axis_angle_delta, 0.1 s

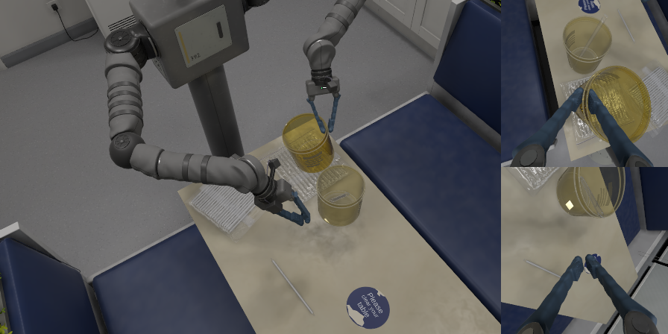R 722 -73 962, 38 40 -83, 43 72 55, 6. L 504 181 961, 48 -25 -84, -46 -89 0, 4. Camera 1215 -394 2092, -53 21 -82, 53 84 -13

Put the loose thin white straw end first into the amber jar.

right position: 2.0 -2.4 -2.0; rotation: 0.46 0.41 -0.79 12.7; gripper: 0.8
left position: 0.0 0.0 0.0; rotation: -0.87 0.50 -0.06 0.1; gripper: 0.3
